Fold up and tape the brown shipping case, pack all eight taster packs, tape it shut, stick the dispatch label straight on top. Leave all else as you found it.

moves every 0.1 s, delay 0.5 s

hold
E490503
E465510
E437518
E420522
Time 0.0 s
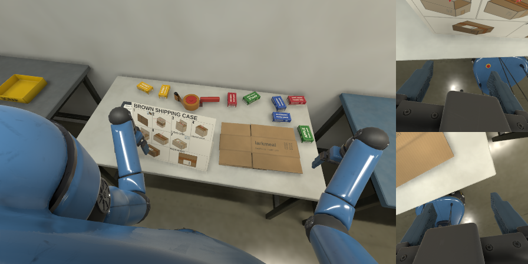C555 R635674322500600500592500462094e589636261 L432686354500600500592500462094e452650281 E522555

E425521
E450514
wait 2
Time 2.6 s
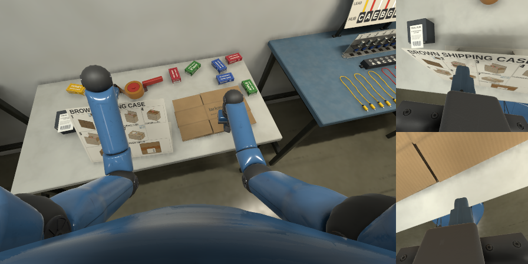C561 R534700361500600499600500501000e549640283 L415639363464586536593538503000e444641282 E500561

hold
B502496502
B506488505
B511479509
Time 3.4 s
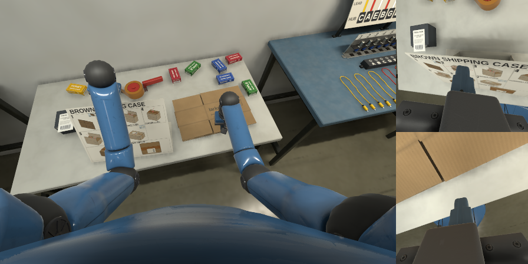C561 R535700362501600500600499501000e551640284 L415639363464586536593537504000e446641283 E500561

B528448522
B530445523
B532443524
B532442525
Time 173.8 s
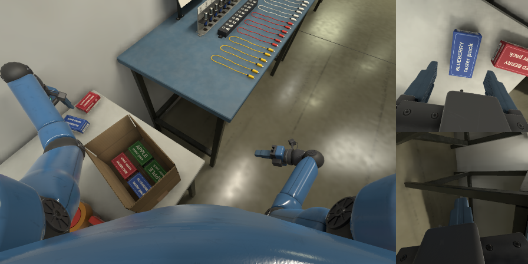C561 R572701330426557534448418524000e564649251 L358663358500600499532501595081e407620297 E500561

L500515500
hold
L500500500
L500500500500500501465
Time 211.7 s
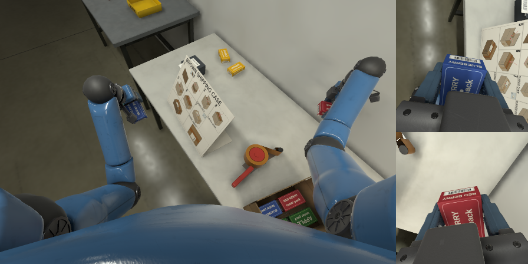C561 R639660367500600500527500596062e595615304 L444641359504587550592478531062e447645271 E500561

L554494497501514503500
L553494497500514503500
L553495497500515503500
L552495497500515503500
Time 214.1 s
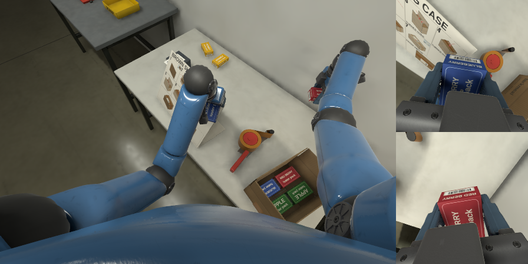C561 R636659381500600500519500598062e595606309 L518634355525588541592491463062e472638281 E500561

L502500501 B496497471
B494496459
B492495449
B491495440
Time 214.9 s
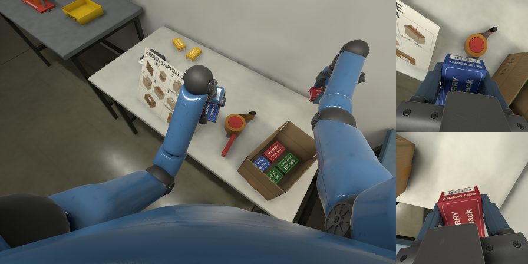C561 R636660380501600500519500598062e598605308 L518635355525588541592491463062e475638281 E500561

B491495434
B492496441
B494496450
B495497461
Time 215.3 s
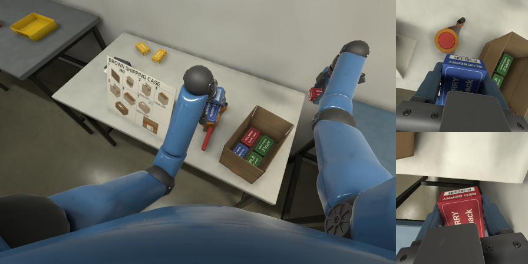C561 R636660380500600500519500598062e598605308 L518635355525588541592491463062e475638281 E500561

B496498473
B499499487
hold
hold
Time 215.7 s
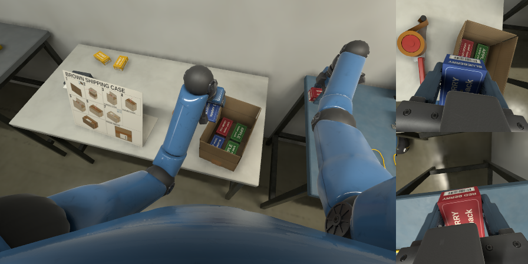C561 R636660381500600500519500598062e595606312 L518634355525588541592491463062e472638282 E500561

hold
hold
hold
hold
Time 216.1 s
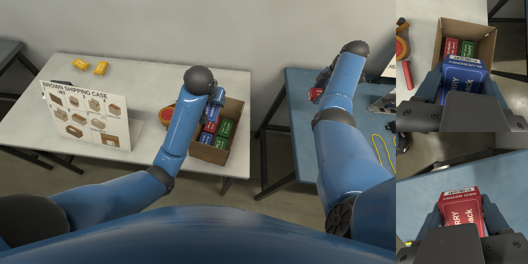C561 R636660381500600500519500598062e595606311 L518634355525588541592491463062e472638282 E500561

hold
hold
L498519498494500503500
L498539496488500507500
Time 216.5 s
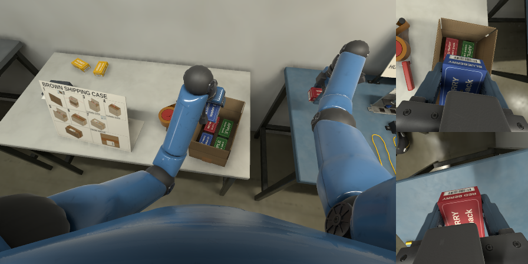C561 R636660380501600500519500598062e596605311 L518634355525588541592491463062e473638281 E500561

L498546496486500509500
L498541496487500508500
L498524497492500504500
L499507498
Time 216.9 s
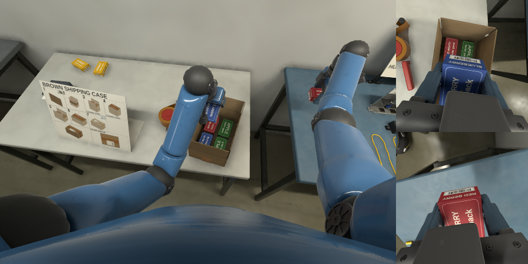C561 R636660380500600500519500598062e596605311 L518635355525588540592491463062e472638281 E500561

hold
hold
hold
hold
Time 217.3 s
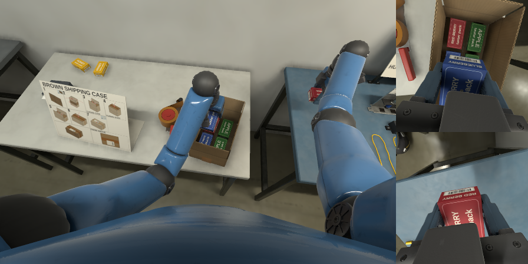C561 R636660380500600500519500598062e595605311 L517655353513597521593495465062e473638282 E500561

L498515499495500504500
L496532498490500507500
L495539498487500508500
L495540498487500508500
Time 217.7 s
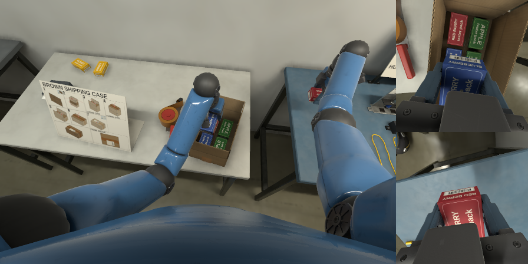C561 R636659380501600500519500598062e596605311 L517655353513597521593495465062e473638282 E500561

L496541499492500505500
L496542500
L496543500
L497543500
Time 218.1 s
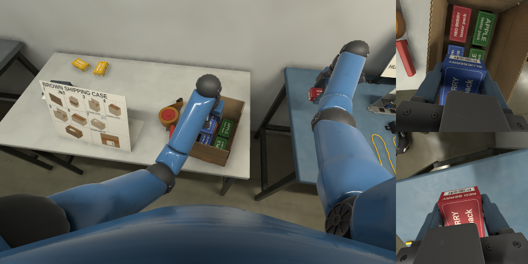C561 R636659380501600500519500598062e596605311 L516665353506599510594498465062e474636284 E500561

L498540500
R496499500500501500500 L499535500
R478497498502504501500 L499525500
R458494496503508502500 L499515500500500500510
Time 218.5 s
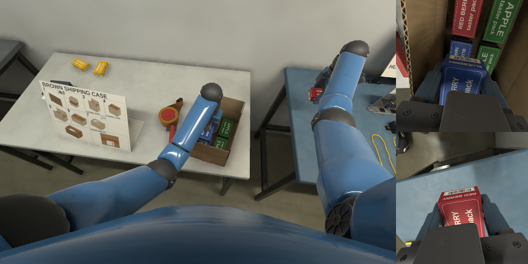C561 R636660380500600500519500598062e595605311 L514684352500600500594500465062e473636284 E500561

R449493494503510503500 L499507499500500500507
R447492494504510503500
R448493495505510503500
R449493496507510503500 L500497500
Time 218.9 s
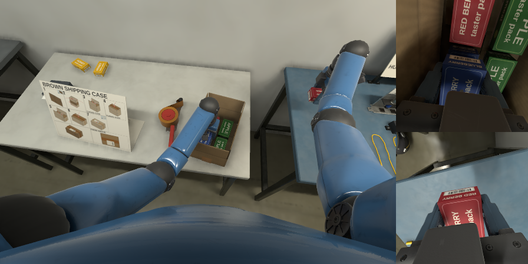C561 R632659380500600502522498598062e593609309 L514702352500600500594500465062e473637284 E500561

R449493496508510503500 L501486500
R449494496508510503500 L501474500
R449493497508510504500 L501465499
R449493496507509504500 L501461498
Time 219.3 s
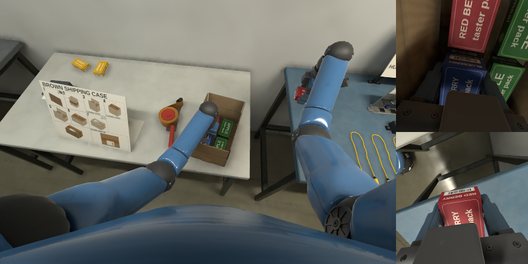C561 R612656378497600508535494594062e582623303 L514704353500600500594500465069e473637284 E500561

R449493495505509504500 L502459499
R449493496504509505500 L502457499500500500500
R449493496503509505500 L503457500502500499500
R449493495502509505500 L504457500505500497500
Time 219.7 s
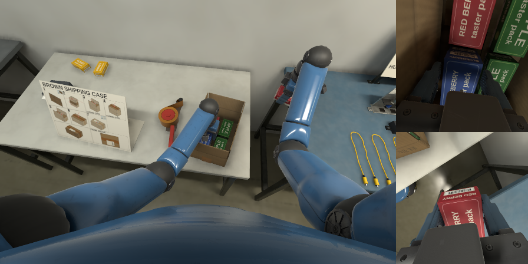C561 R589653377495598520549484586062e571632295 L514696353500600500594500465069e473637283 E500561

R449493495502509505500 L504456501510500494500
R450492495501509505500 L501459501513500492503
R450492494501509504500 L480474496512497493500
R450493494501509503500 L458489491510493495500
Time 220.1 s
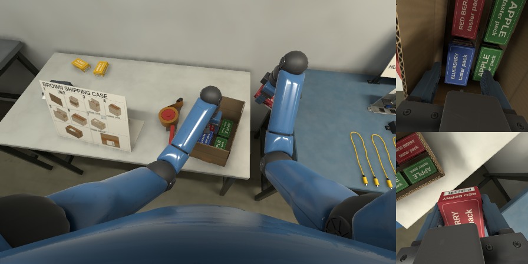C561 R567650375493595529562482576062e561637290 L515678352501600501594500465069e474636285 E500561

R449493495500509503500 L448495488508491497500
R453493496500509503500 L447495487507491498503
R472495497 L446496487506491499500
R492498498 L447496488506491500500
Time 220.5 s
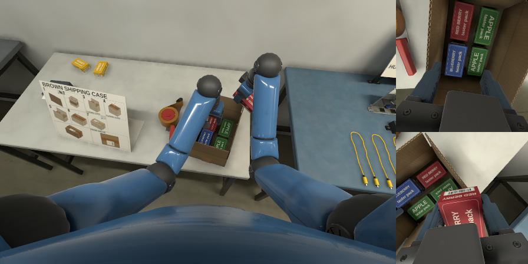C561 R544647373490594532574485566062e552638288 L515659352510598517594496465069e470639280 E500561

L448496488506491501500
L448496487505491502503
L447496486504491502500
R500499500500501500500 L445496486504491502500
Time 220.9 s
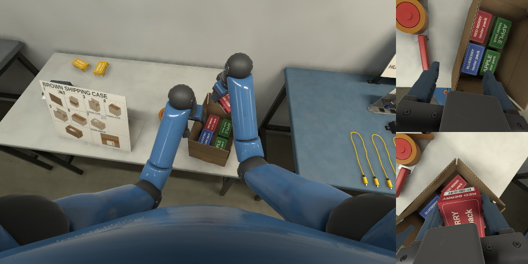C561 R523645371491594534583487555062e545637288 L493656347512594531597495477075e459646267 E500561

L444497487504491502500
L445497487503491503500
L445498486502490503500
L446498485501490503503
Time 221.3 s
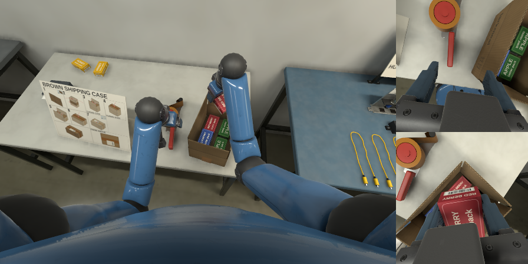C561 R522645371491593534583488555062e544637288 L469654341507592540599497490078e451649254 E500561

L446499485500490503500
L445500485500490503500
L445500485499491503500
L445500485499491502500
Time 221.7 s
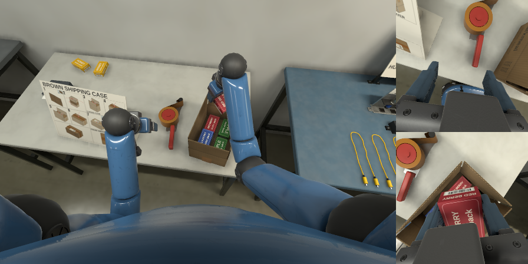C561 R523645371491593534583488554062e545637288 L445652336499589545600500504078e449650246 E500561

L445500485499490502500
L445501485498490502500
L445501485498490501500
L445500484499491500500
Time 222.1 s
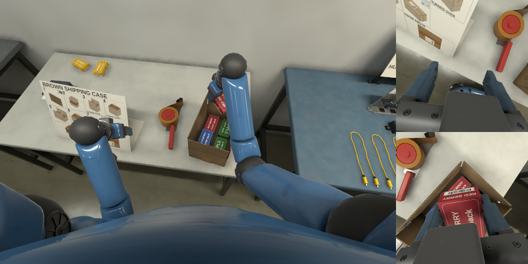C561 R523645371491593534583488554062e545637288 L421652329489589545598503518081e449650244 E500561

L445500484498491500500
L446500484498491500500
L446500484498491499500
L446501484498491498500
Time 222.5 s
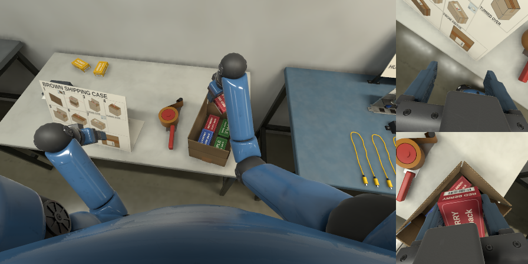C561 R523645371491593534583488554062e545637288 L397652322482589541595505532081e444649249 E500561

L447501484498492497500
L447500484498492497500
L446500484498491498500
L446500484499491499500
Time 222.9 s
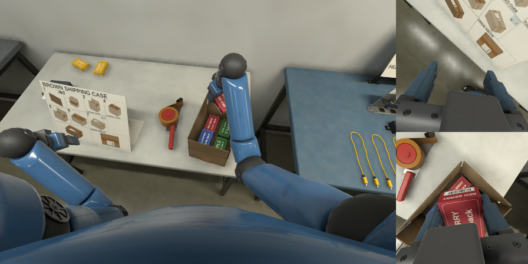C561 R523645371491593534583488554062e545637288 L373652315478590536590504544081e434648255 E500561

L446499484501491500500
L446499485501491501500
L446499485501491501500
L446499484502491501500
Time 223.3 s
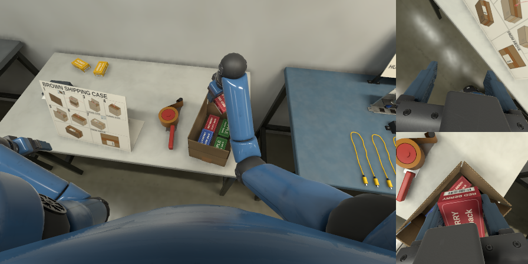C561 R523645371491593534583488554062e545637288 L350652309478592531584502554081e418643259 E500561

L446500484502491501500
L449500485501492501500
L469499491501495501500
L490499497
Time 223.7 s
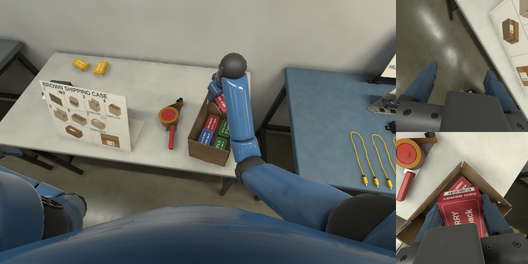C561 R523645371491593534583488554062e545637288 L326652302475592529576501565081e404636260 E500561

L499500500500499501500
hold
hold
hold
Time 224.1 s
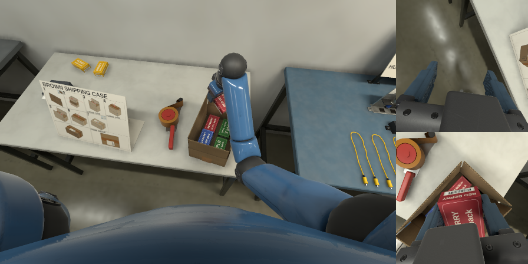C561 R523645371491593534583488554062e545637288 L304651296471592528568499574081e392628259 E500561

hold
L500501500
L500501500
hold
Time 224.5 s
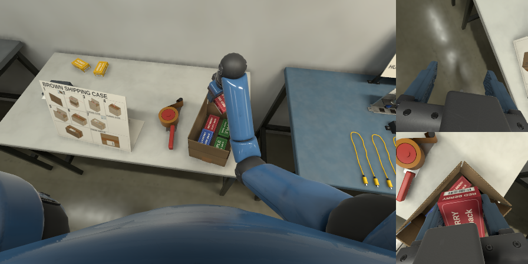C561 R523645371491593534583488554062e544637288 L303651296470591527567500574081e392628259 E500561

hold
hold
B500501498
B500505494
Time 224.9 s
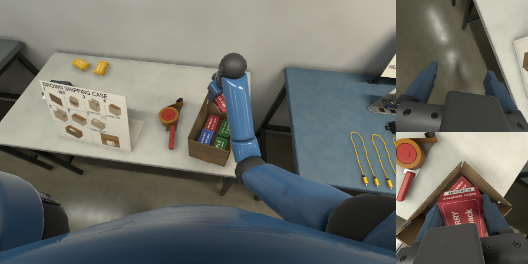C561 R523645371491593534583488554062e545637288 L303652296470591527567500574081e392628260 E500561

B500510489
B501516483
B501521477
B501526471
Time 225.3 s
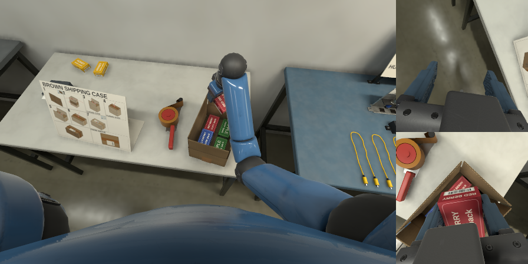C561 R523645371491593534583488554062e545637288 L303652296470591527567500574081e392628260 E500561

B502530466
B503534461
B503538457
B503542453
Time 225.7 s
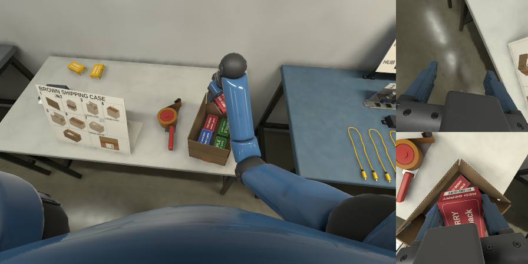C561 R522645371491593534583488554062e544637289 L303651296470591528567500574081e392628260 E500561

B503545449
B504547446
B504550443
B504552441
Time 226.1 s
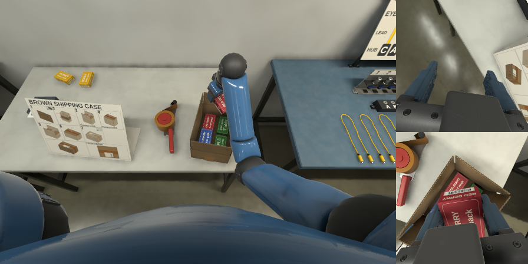C561 R523645371491593534583488554062e544637289 L303651296470591528567500574081e392628260 E500561

B505553439
B505553439
B505554439
B505554440
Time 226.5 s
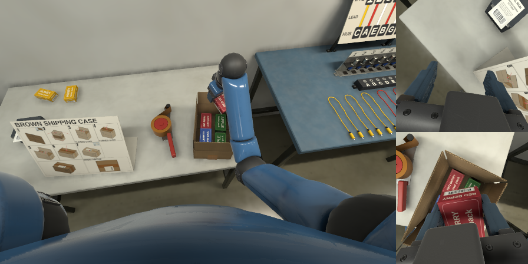C561 R523645371491593534583488554062e545637289 L303652296470591528567500574081e392628260 E500561

B504553441
B504551441
B504549443
B504547447
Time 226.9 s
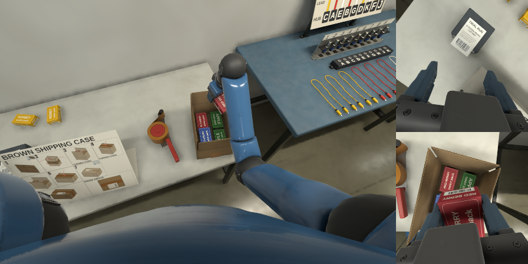C561 R523645371491593534583488554062e545637289 L303652296470591527567500574081e392628260 E500561

B503544450
B503541454
B503537458
B502533462
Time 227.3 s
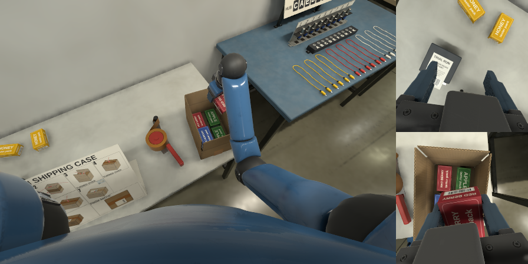C561 R523645371491593534583488554062e546637290 L303652296470591527567500574081e395628257 E500561

B502529467
B501524473
B501519478
B501514484
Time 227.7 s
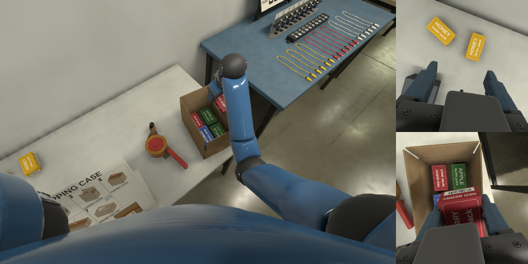C561 R523645371491593534583488554062e545637288 L303652296470591527567500574081e393628260 E500561

B501509490
hold
hold
hold
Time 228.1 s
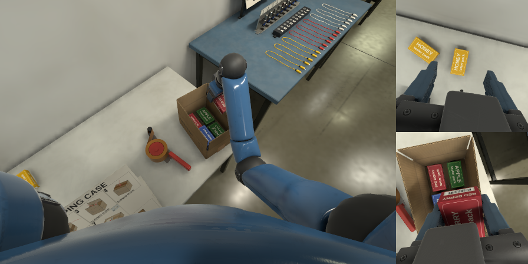C561 R523645371491594534583488554062e545637288 L303652296470591527567500574081e393628259 E500561

hold
hold
hold
L483511504
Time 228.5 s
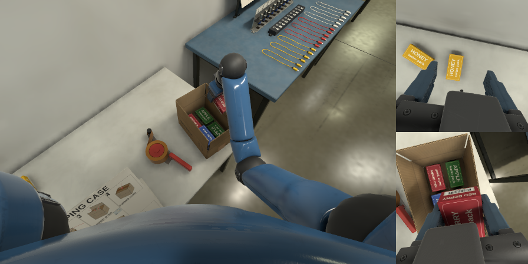C561 R523645371491593534583488554062e545637288 L303652296470591527567500574081e392628259 E500561

L468522507
L469529505
L479533500
L499534493
